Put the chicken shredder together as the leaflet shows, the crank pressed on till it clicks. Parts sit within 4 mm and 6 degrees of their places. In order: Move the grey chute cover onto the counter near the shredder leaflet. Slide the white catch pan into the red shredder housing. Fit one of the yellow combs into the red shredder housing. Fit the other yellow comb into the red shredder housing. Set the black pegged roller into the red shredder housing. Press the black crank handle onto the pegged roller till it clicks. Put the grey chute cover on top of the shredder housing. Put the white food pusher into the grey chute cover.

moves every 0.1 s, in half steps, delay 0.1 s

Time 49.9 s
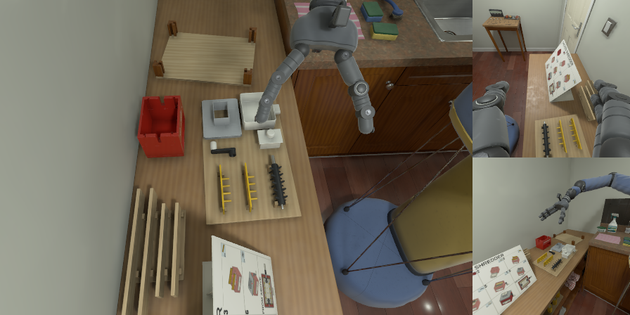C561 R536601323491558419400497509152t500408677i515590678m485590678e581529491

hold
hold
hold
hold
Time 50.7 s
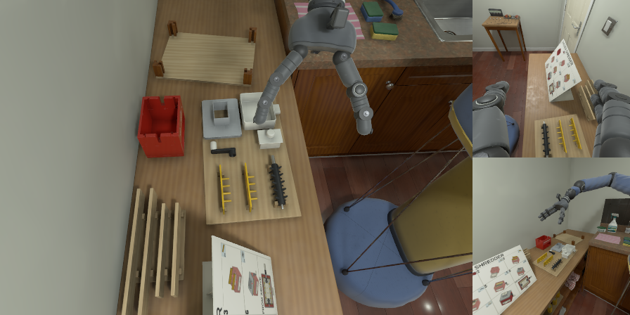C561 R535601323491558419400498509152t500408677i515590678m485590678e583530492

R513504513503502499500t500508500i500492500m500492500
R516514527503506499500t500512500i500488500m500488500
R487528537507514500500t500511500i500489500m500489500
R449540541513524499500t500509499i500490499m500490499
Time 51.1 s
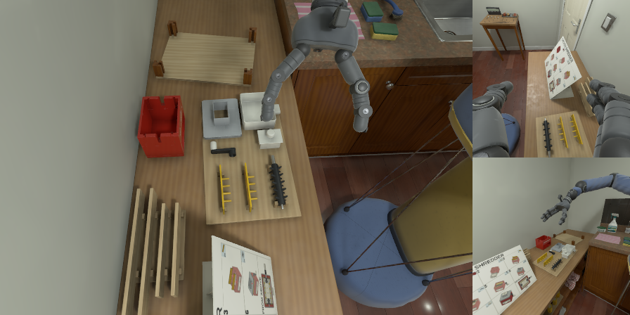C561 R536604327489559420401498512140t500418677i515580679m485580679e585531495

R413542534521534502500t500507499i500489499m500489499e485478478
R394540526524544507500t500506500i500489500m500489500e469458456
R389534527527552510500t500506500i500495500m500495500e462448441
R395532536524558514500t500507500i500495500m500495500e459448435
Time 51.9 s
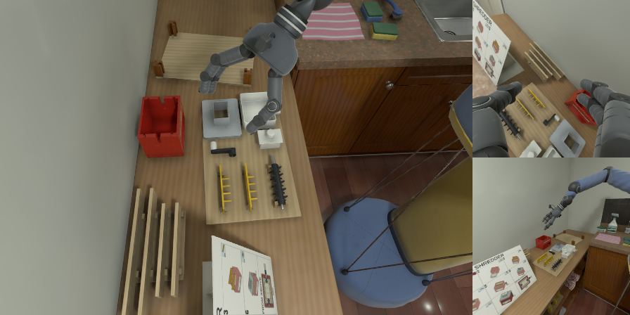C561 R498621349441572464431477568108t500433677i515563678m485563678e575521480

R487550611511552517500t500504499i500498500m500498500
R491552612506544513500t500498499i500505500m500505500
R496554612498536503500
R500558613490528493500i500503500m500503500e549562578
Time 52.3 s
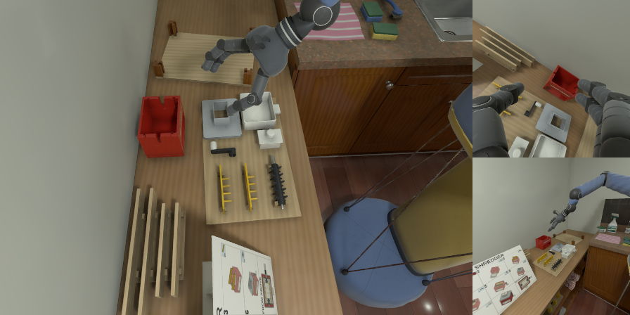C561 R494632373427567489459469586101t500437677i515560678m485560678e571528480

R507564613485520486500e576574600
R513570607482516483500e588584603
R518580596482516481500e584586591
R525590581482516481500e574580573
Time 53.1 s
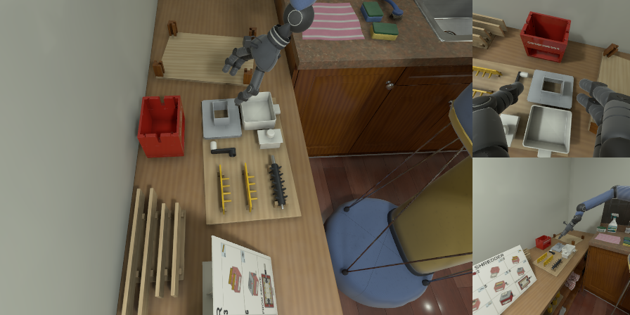C561 R503669408441580490480497598103t500436677i515562678m485562678e595556509

R476596501496514495500
R468576498498512499500
R475548498
R485526497500502500500e487524494
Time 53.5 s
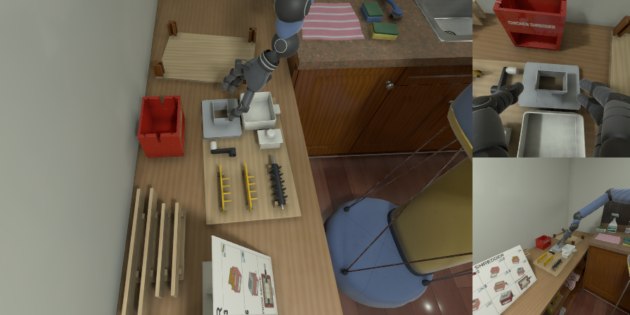C561 R498688409443582494490500599103t500436677i515562678m485562678e586562504

R495510497e502522504
R499504497e503526507
hold
hold
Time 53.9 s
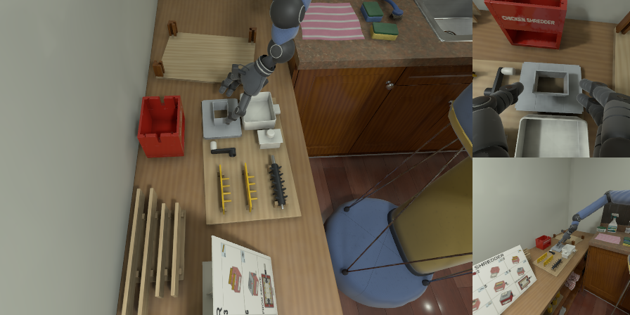C561 R496691409443582494490500599103t500436677i515562678m485562678e584566503

hold
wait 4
R504494498
hold
R504494498
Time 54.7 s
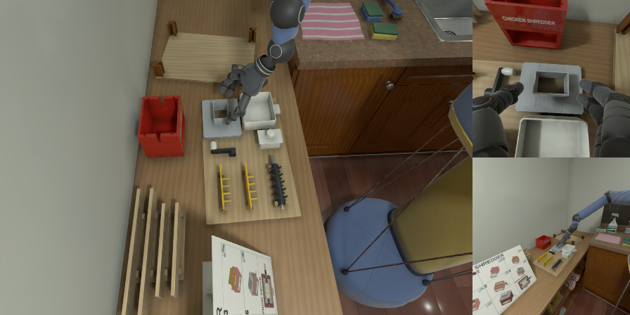C561 R496691409443582494490500599103t500436677i515562678m485562678e584567503

hold
hold
R498502499t500504500i500498500m500498500
R494508498t500507500i500495500m500495500e502524504
R491514499502502501500t500506500e499532502
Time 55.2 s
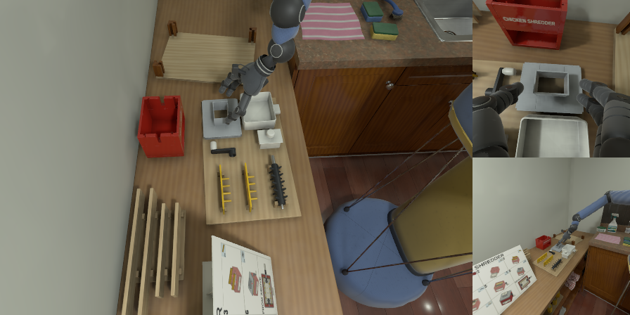C561 R496691409443582494490500599103t500437677i515562678m485562678e584567503

R489520498t500503500i500495500m500495500e499530502
R488522497i500495500m500495500e493522496
R488524497499500502500i500495500m500495500e494514494
R491520496t500502500i500495500m500495500e495514497
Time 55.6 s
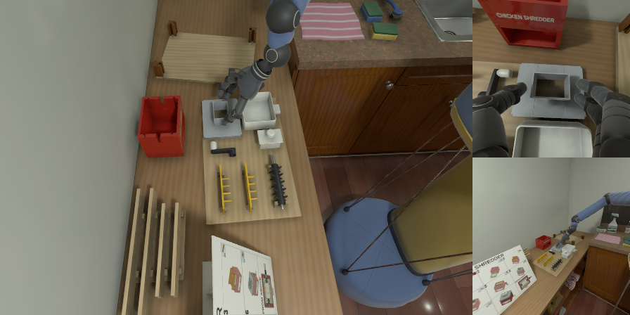C561 R493695409443582495491499600091t500442677i515556678m485556678e583572503

R492510497t500503500i500495500m500495500
R497504498t500504500i500495500m500495500
R500504500t500505500i500495500m500495500
Rt500505500i500495500m500495500
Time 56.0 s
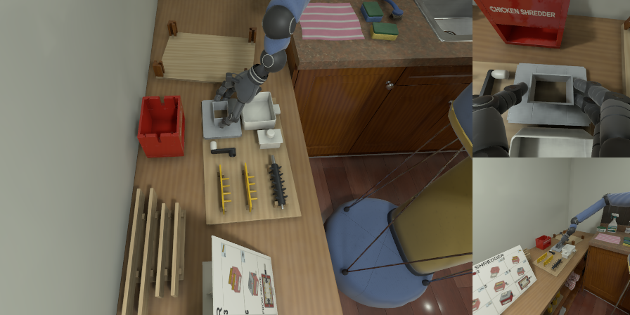C561 R491699408442582494490500600083t500445677i515550678m485550678e581574502

Rt500505500i500495500m500495500
Rt500505500i500495500m500499500
Rt500506500m500496500
Rt500519497i500487498m500486498
Rt500530494i500477496m500477496
Rt500532492i500475495m500475495
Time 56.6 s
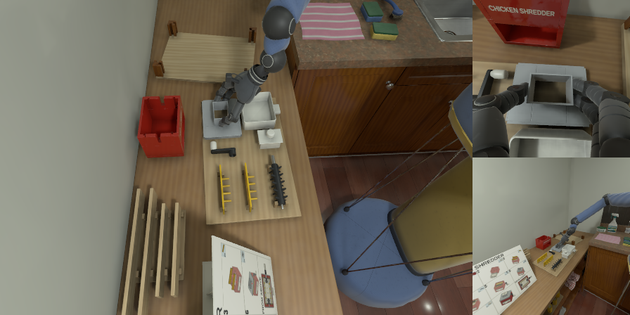C561 R491700408442581494490500600072t500451676i515546678m485546678e582574502

Rt500533492i500473494m500473494
Rt500533492
R502496497
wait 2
R503476499
R504454498
R508422496
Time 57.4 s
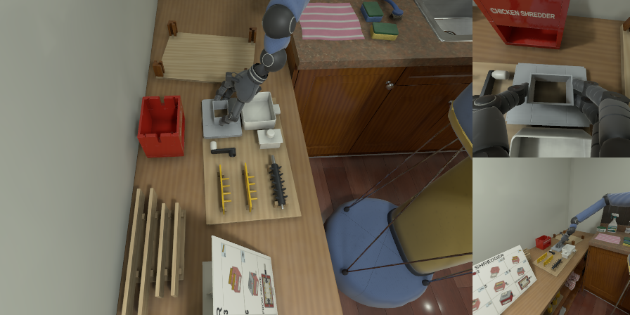C561 R491697408442581494490500600071t500452676i515545678m485545678e582573502

R515400488498500499500e522464514
R530386472494496498500e528460519
R544386455491492499500e533460519
R538392434485490497500
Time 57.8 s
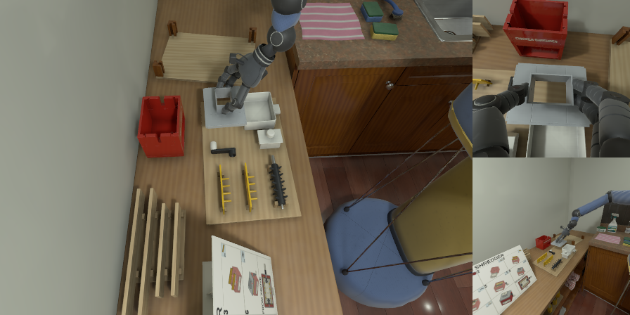C561 R496677405443581491488503599071t500452676i515545678m485545678e587566505

R518400418482488495500
R493410405478484493500
R479422393475482491500e481478485
R485436385473480490500e472482477
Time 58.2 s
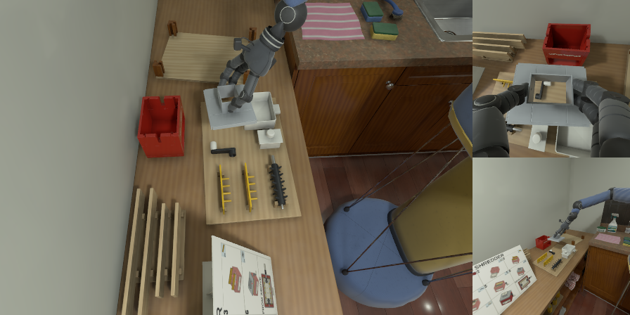C561 R498658388447581475480517596071t500452676i515545678m485545678e588560505

R498446376473480490500e465488472
R510456372474480488500e458494465
R518464371477482487500e451496458
R525476368482484488500e441498447
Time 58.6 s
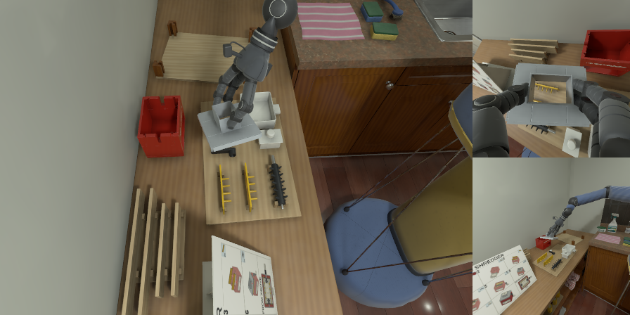C561 R498648362458579454470535588071t500452676i515545678m485545678e580556498

R529484368486488488500e435498438
R537490367493492488500e429488427
R544494371498496492500e426482413
R551502375504502493500e423474399
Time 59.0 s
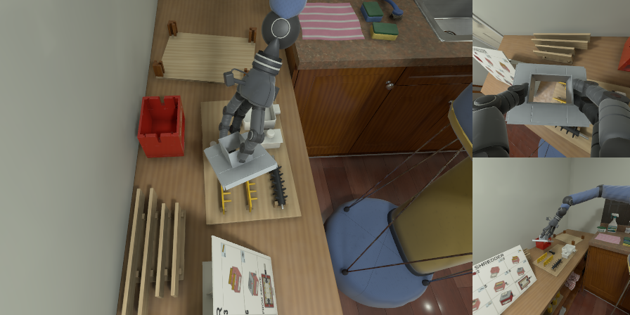C561 R504645335468578446467544583071t500452676i515545678m485545678e565553484

R554508385509506497500e421490388
R554512396513508502500e424488378
R552516410515508503500e433478372
R552518417516510505500e440468362
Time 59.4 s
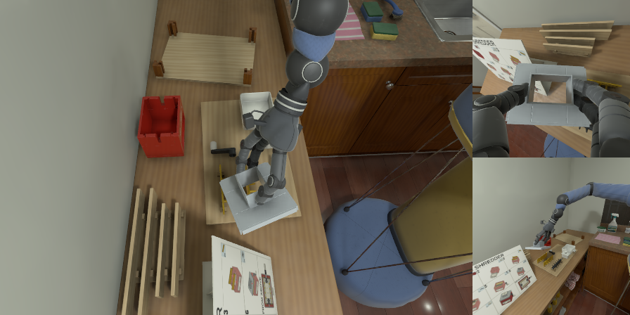C561 R514648313467582453471538588071t500452676i515545678m485545678e549548460

R554522428517510507500e448470358
R555526435517512507500e456472356
R555528443516512508500e464476352
R557532454516510508500e474476351
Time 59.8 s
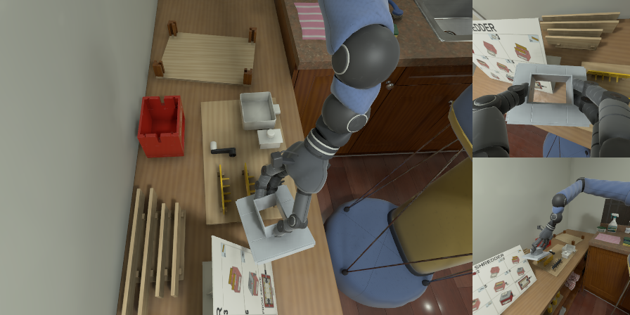C561 R524654298461585466477527593071t500452676i515545678m485545678e537541430

R564536465516510508500e481480351
R567540475515512510500e489486346
R566546479515512510500e495496341
R566556484515510510500e501510338
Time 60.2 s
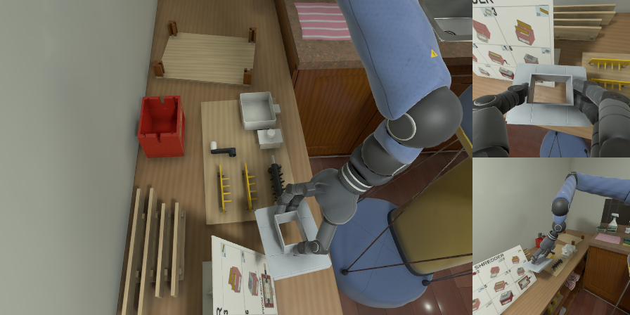C561 R537662292453586478483516597071t500452676i515545678m485545678e533537398

R564562487517510511500
R556576487515510510500
R544598484514510512500
R530608484512510510500e522568354
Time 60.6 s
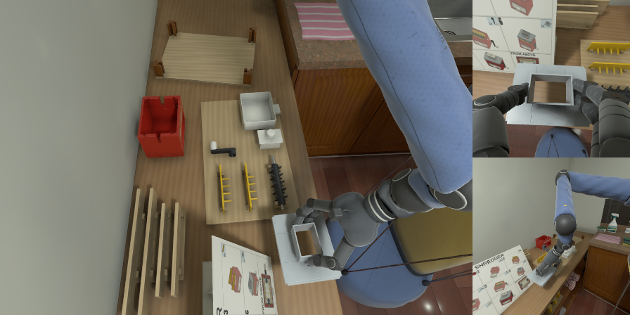C561 R548677289446584489489506599071t500452676i515545678m485545678e534540364

R516598487e535534374
R505576492505504503500e531510410
R504548498e515512455
R504526501
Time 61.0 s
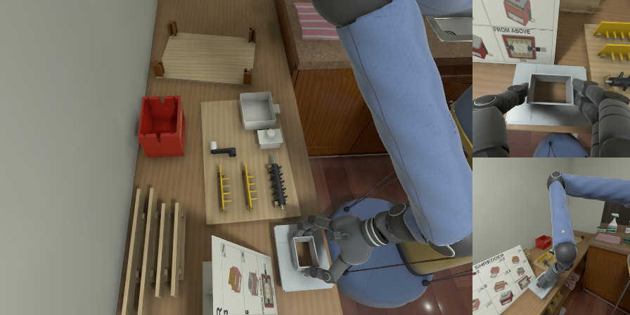C561 R551696287442582496493500600071t500452676i515545678m485545678e540549338

R502514501
R500504500
hold
hold
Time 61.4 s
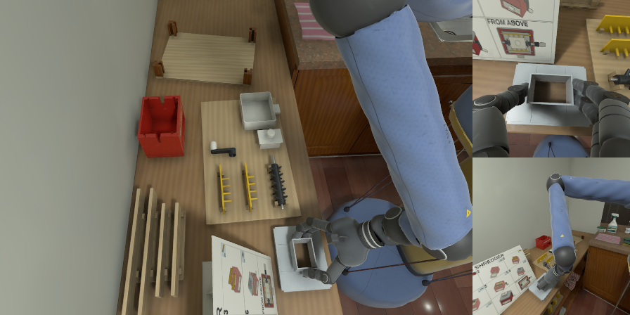C561 R551699287443582496493500600071t500452676i515545678m485545678e540552335

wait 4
R503498499
R503500499
hold
hold
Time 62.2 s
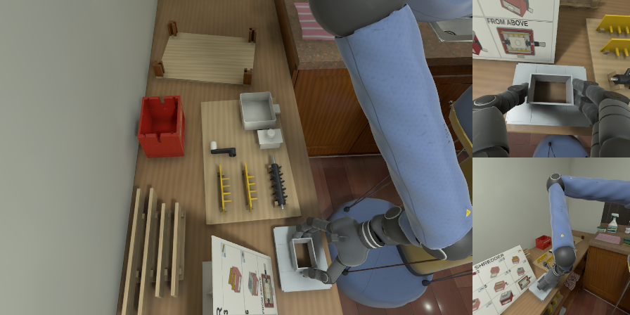C561 R551700287443582496493500600071t500452676i515545678m485545678e540552336

hold
R503498499
R503504499
R503508499
R503510499
R501508498
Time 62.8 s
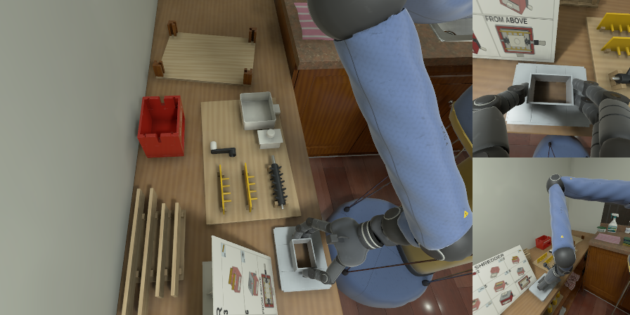C561 R551701287443582496493500600071t500452676i515545678m485545678e540553335

R501506498
R502502501
R502502501
R503498499
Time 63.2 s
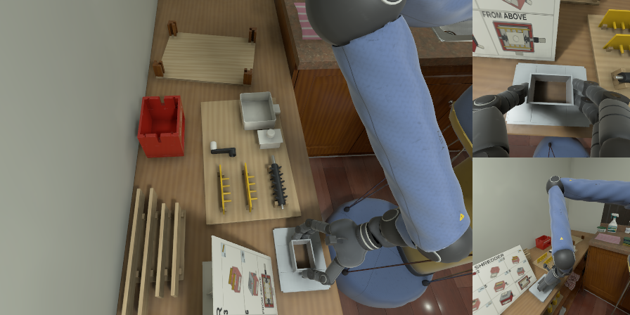C561 R551702287443582496493500600071t500451676i515545678m485545678e540555335

hold
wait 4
R500498500t500517497i500486498m500486498
Rt500500499i500499500m500499500
Rt500499500i500501500m500501500
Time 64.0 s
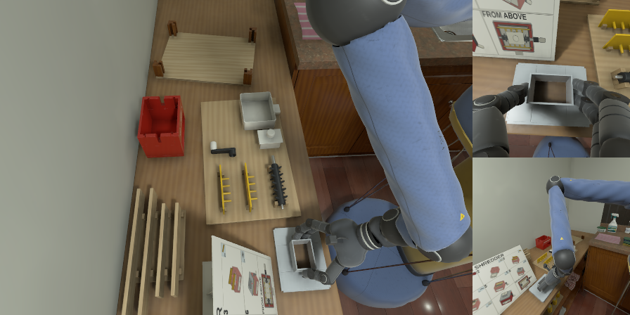C561 R551702287443582496493500600072t500451676i515545678m485545678e540555335

Rt500498500i500503500m500503500
Rt500498500i500504500m500504500
Rt500493500i500509500m500509500
Rt500486500i500515500m500515500
Rt500490500i500512500m500512500
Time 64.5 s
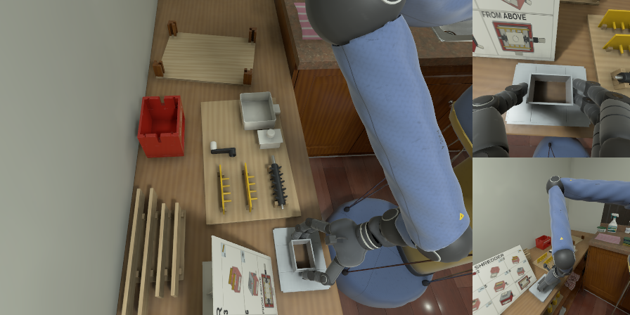C561 R551702287443582496493500600082t500446676i515550678m485551678e540555335

Rt500495500
hold
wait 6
R503496499
hold
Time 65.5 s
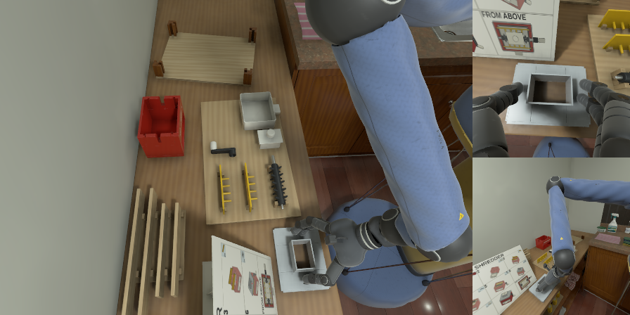C561 R551703287443582496493500600103t500436676i515562678m485562678e540555335

R503486499
R503472499
R501460498
R504458498
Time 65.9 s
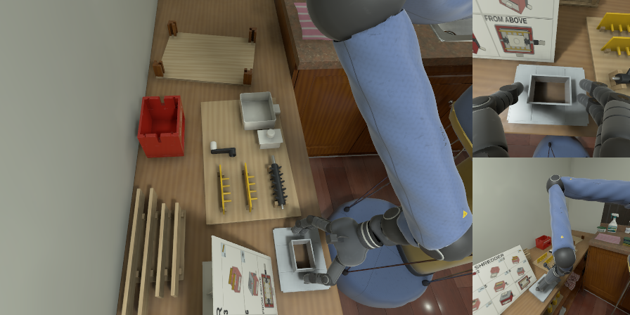C561 R551700287443582496493500600103t500436676i515562678m485562678e540552336

R503468499
R501484498
hold
hold
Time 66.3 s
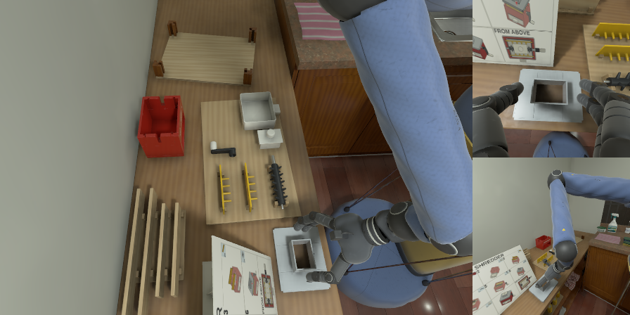C561 R551694287443582496493500600103t500436676i515562678m485562678e540547337

R503498499
R503486502t500494500i500507500m500506500
R503468507t500484500i500515500m500515500
R490448522499498502500t500478500i500521500m500521500
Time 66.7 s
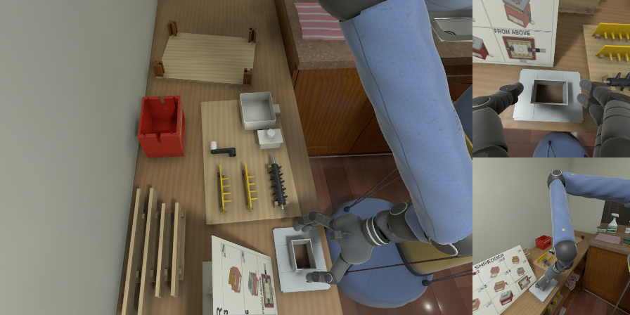C561 R551693287443582496493500600106t500435676i515564678m485563678e540547338

R469430547493496503500t500478500i500520500m500522500
R448430561491492503500t500487501i500514500e485424622
R430446559489492505500e483436635
R421460551488492507500t500499500i500502500e480466647
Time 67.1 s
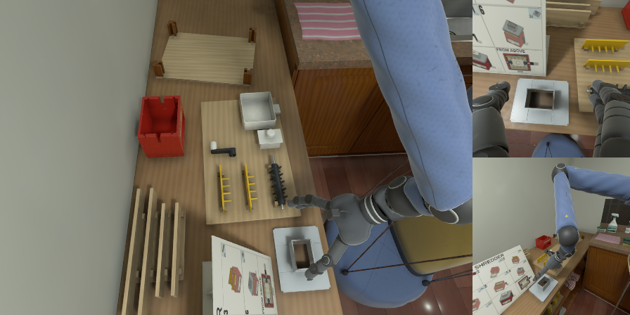C561 R545681295441581491490504599152t500409677i515589678m485590678e538534353

R423470552488492507500e477490667
R430476559490492508500
R438480565489492509500
R447482573491494511500
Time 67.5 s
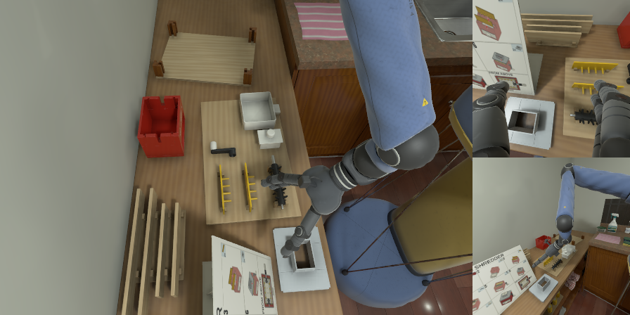C561 R529674307438577482484510598152t500408677i515591678m485591678e535529383

R455486583493496510500e508520663
R459488588495498511500e517524664
R459490602498500513500e527528671
R457494616501502513500e538528671
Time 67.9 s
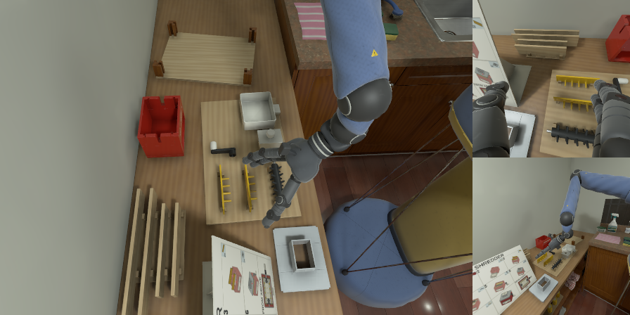C561 R518671324433571477481514597152t500408677i515591678m485591678e536532415

R461496625506506509500e547520658
R466496628510510507500e550514636
R475498629512512503500e551506615
R479502630514512500500e553498605
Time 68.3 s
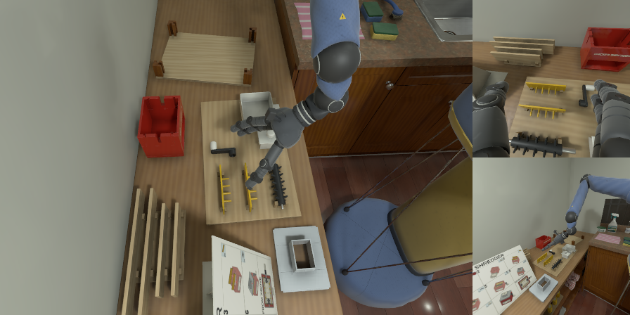C561 R509671350428567482484509598152t500408677i515591678m485591678e545535446

R491506630515510495500e561500604
R505508630513510492500e568502607
R533512617509508489500
R555510598508504488500
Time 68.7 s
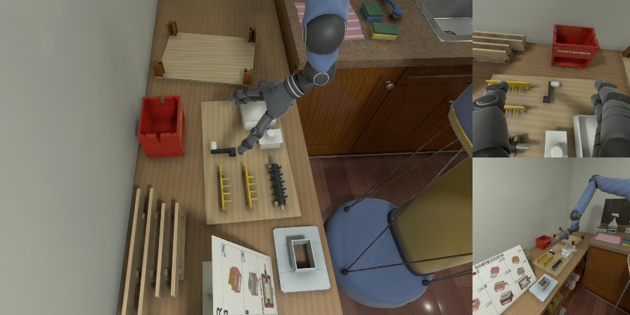C561 R506672378429570494491500600152t500408677i515591678m485591678e558535467

R569512581505502489500e584542613
R573512567501500491500e593558616
R576514559500500493500e602566615
R571514552500500493500e606574608
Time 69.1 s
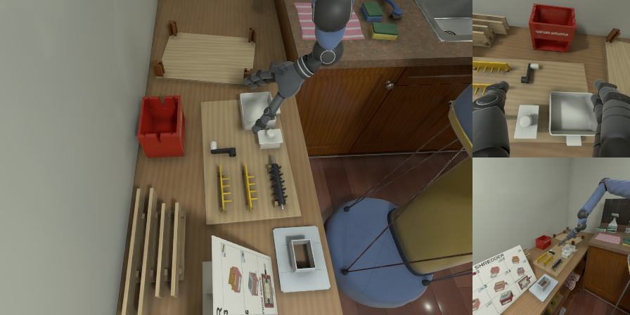C561 R519675397434575497492497600152t500408677i515591678m485591678e575541490

R566518546499498494500e615578602
R561520542498498496500e624580596
R558528543498498496500e628588589
R544540546
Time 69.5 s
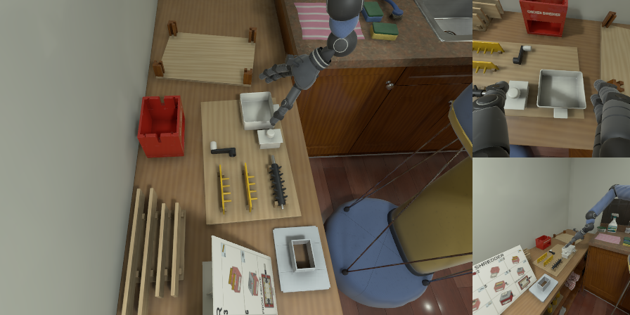C561 R533680407437578495491499600152t500408677i515591678m485591678e596556510

R527550542498498499500
R506542523e576564538
R496528507e537540517
R495514497e520524506
